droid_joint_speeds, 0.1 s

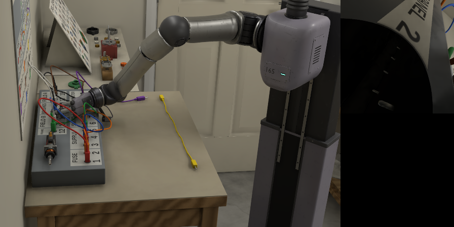R joints 101 11 -36 87 -4 68 -38, 572 -491 946, 55 -79 -27, 83 53 16, 6, tips 8 32 103, 17 50 105, 5 51 105, -9 36 47. Torso joints 816. Base. Camera 1588 752 1700, -71 -56 -42, -64 77 5

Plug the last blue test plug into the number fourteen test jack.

[0.07, -0.07, -0.07, 0.09, 0.02, 0.01, -0.09, 1.00, 0.000, 0.000, 0.000, 0.000, 0.000, 0.000, 0.000, 0.000, 0.000, 0.000, 0.000, 0.000, -0.001, 0.000, 0.000, 0.00]
